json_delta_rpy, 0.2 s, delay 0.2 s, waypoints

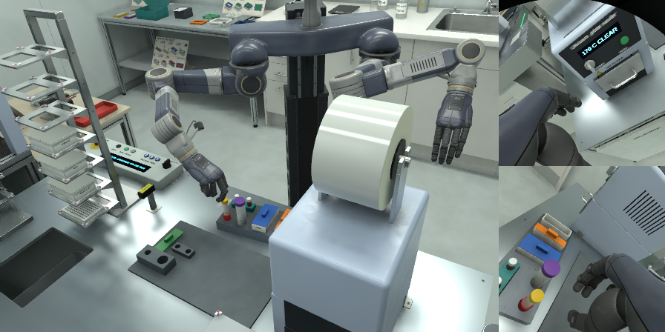R 413 -346 168, 1 1 -100, 53 85 1, 25, tips 15 27 125, 24 67 126, 6 67 125, -10 40 66, -22 39 59. L 462 269 306, 0 0 -100, -87 50 0, 96, tips 15 12 123, 21 -106 124, 4 -106 125, -13 -107 122, -28 -104 102. Base. Camera 1340 -207 898, -82 -2 -57, 3 100 -8

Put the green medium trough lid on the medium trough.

{"right": {"position": {"x": 10.0, "y": -94.2, "z": -18.3}, "rotation": {"roll": -0.3, "pitch": 0.5, "yaw": -1.2}, "grip": 0.27, "thumb": {"thumb_x": 0.1, "thumb_y": -1.0, "thumb_z": -0.1}, "index": {"index_x": 0.2, "index_y": 0.8, "index_z": 0.1}, "middle": {"middle_x": -0.1, "middle_y": 0.4, "middle_z": -0.2}, "ring": {"ring_x": 0.0, "ring_y": 0.1, "ring_z": -0.3}, "little": {"little_x": 0.2, "little_y": 0.0, "little_z": 0.0}}, "left": {"position": {"x": -0.3, "y": 0.3, "z": -0.8}, "rotation": {"roll": -0.1, "pitch": -0.1, "yaw": 0.8}}, "base": {"forward": -0.4, "left": -0.6, "turn_left": 0.0}}
